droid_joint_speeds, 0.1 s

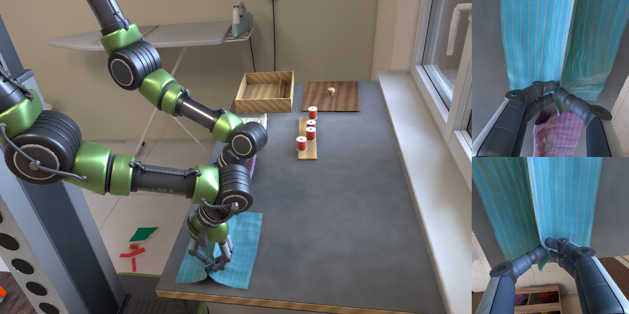R joints -17 10 60 11 -108 17, 409 -100 40, 2 0 -100, 100 -1 2, 0, tips 0 -14 143, 12 0 144, -12 0 144. L joints -19 11 59 12 -107 19, 409 83 40, 2 0 -100, -100 0 -2, 0, tips 0 15 143, 12 1 144, -12 2 145. Torso joints 757. Base. Camera 640 -668 729, -21 81 -55, 98 19 -11

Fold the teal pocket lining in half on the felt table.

[0.00, -0.01, 0.01, 0.00, -0.01, 0.00, 1.00, 0.000, 0.000, 0.000, 0.000, 0.000, 0.000, 0.000, 0.000, 0.000, 0.00, 0.00, 0.00, 0.00, 0.00, 0.00, 1.00, 0.000, 0.000, 0.000, 0.000, 0.010, -0.005, 0.000, 0.000, 0.000, 0.000, 0.000, 0.000, 0.00]
